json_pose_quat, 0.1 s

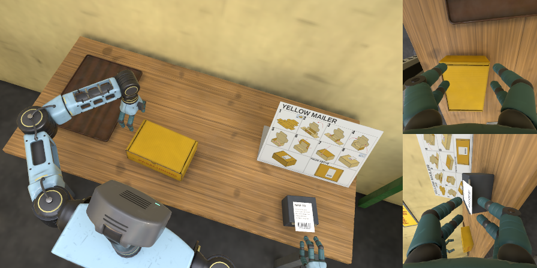R 342 -556 891, 92 31 -25, -24 -8 -97, 26, tips 19 -21 132, 19 21 131, -19 21 131, -19 -21 131. L 514 243 986, 0 0 -100, 100 -3 0, 79, tips 19 48 131, 19 -47 131, -19 -47 131, -19 48 131. Base. Camera -40 -135 2085, 47 8 -88, 36 -93 10
{"right": {"position": [0.342, -0.556, 0.891], "rotation": [0.496, -0.643, 0.463, -0.356], "gripper": 0.026, "thumb": [0.019, -0.021, 0.132], "index": [0.019, 0.021, 0.131], "middle": [-0.019, 0.021, 0.131], "ring": [-0.019, -0.021, 0.131]}, "left": {"position": [0.514, 0.243, 0.986], "rotation": [0.000, -0.716, -0.698, 0.000], "gripper": 0.079, "thumb": [0.019, 0.048, 0.131], "index": [0.019, -0.047, 0.131], "middle": [-0.019, -0.047, 0.131], "ring": [-0.019, 0.048, 0.131]}, "base": [0.000, 0.000, 0.000]}

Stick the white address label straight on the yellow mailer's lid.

{"right": {"position": [0.374, -0.544, 0.877], "rotation": [0.493, -0.644, 0.464, -0.356], "gripper": 0.025, "middle": [-0.019, 0.021, 0.132], "ring": [-0.019, -0.021, 0.132]}, "left": {"gripper": 0.069, "thumb": [0.019, 0.043, 0.131], "index": [0.019, -0.041, 0.131], "middle": [-0.019, -0.041, 0.131], "ring": [-0.019, 0.043, 0.131]}}
